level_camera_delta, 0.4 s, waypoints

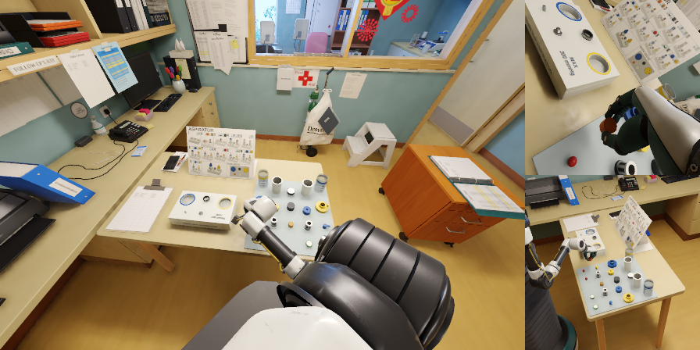R -54 704 429, 0 100 0, -44 0 90, 20, tips 15 29 124, 24 63 125, 7 63 125, -10 42 56, -22 42 51. Base. Head -43 45. Camera 1561, 0 71 71, 100 0 0

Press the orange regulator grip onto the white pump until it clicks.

R355487533500473500485t502520493i499489497m499490496r500500500l501499501 B500500500
